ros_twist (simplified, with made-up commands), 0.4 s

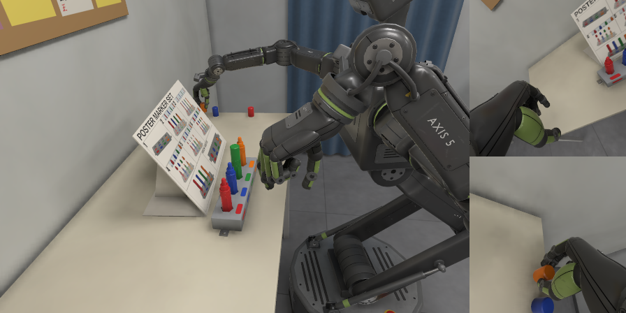R 595 -515 55, 0 0 -100, 76 -65 0, 21, tips 15 28 124, 24 64 125, 6 65 125, -10 40 63, -21 39 57. L 340 429 301, 0 0 -100, -100 9 0, 27, tips 15 -17 125, 15 -75 125, 6 -44 74, -10 -41 66, -21 -39 59. Base. Camera 399 817 599, 5 -85 -53, -100 0 -8

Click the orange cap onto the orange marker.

right_twist: {linear: {x: -0.049, y: 0.137, z: 0.139}, angular: {x: 0.00, y: 0.00, z: 0.00}}
right_gripper: {position: 0.006}
right_thumb: {thumb_x: 0.000, thumb_y: 0.002, thumb_z: -0.001}
right_index: {index_x: 0.000, index_y: -0.002, index_z: -0.001}
right_middle: {middle_x: 0.000, middle_y: 0.000, middle_z: 0.000}
right_ring: {ring_x: 0.000, ring_y: 0.000, ring_z: -0.007}
right_little: {little_x: -0.002, little_y: 0.001, little_z: -0.007}
left_twist: {linear: {x: -0.001, y: 0.000, z: 0.000}, angular: {x: 0.00, y: 0.00, z: 0.00}}
left_gripper: {position: 0.027}
left_thumb: {thumb_x: 0.000, thumb_y: 0.000, thumb_z: 0.000}
left_index: {index_x: 0.000, index_y: 0.000, index_z: 0.000}
left_middle: {middle_x: 0.000, middle_y: 0.000, middle_z: 0.000}
left_ring: {ring_x: 0.000, ring_y: 0.000, ring_z: 0.000}
left_little: {little_x: 0.000, little_y: 0.000, little_z: 0.000}
cmd_vel: {linear: {x: 0.000, y: 0.000}, angular: {z: 0.000}}
